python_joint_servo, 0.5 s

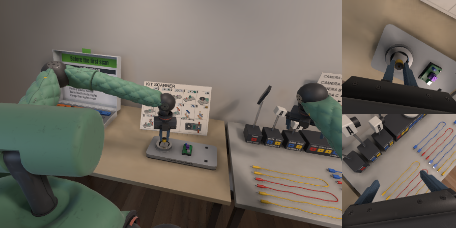R joints 116 85 -90 107 -108 101 -135, 653 -711 255, 32 -35 -88, -53 -84 14, 110. L joints 112 19 -104 108 107 -78 100, 648 -102 84, 0 0 -100, 26 -96 0, 23. Torso joints 478. Base. Camera -105 -267 679, 85 16 -50, 21 -98 6
right.servo_j([2.017, 1.491, -1.578, 1.861, -1.883, 1.769, -2.355])
right.gripper.move(0.110)
left.servo_j([1.947, 0.338, -1.813, 1.893, 1.869, -1.356, 1.747])
left.gripper.move(0.023)
torso.move(0.478)
base.move(0.000, 0.000, 0.000)

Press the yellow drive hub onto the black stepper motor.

left.servo_j([1.940, 0.335, -1.817, 1.893, 1.861, -1.351, 1.751])
left.gripper.move(0.015)
